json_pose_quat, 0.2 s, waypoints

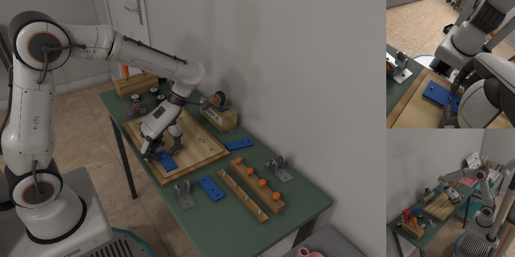R 422 -6 25, -1 -8 -100, -100 1 1, 21, tips 24 38 155, 24 96 156, 9 64 89, -14 61 79, -31 59 72. Base. Camera 185 -621 665, 39 68 -62, 85 -52 -3
{"arm": {"position": [0.422, -0.006, 0.025], "rotation": [0.032, 0.703, -0.710, 0.026], "gripper": 0.021, "thumb": [0.024, 0.038, 0.155], "index": [0.024, 0.096, 0.156], "middle": [0.009, 0.064, 0.089], "ring": [-0.014, 0.061, 0.079], "little": [-0.031, 0.059, 0.072]}, "base": [0.000, 0.000, 0.000]}

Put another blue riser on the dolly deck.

{"arm": {"position": [0.422, -0.005, 0.046], "gripper": 0.028, "thumb": [0.023, 0.032, 0.155], "index": [0.023, 0.101, 0.156], "middle": [0.009, 0.063, 0.097], "ring": [-0.014, 0.061, 0.084], "little": [-0.031, 0.058, 0.074]}}
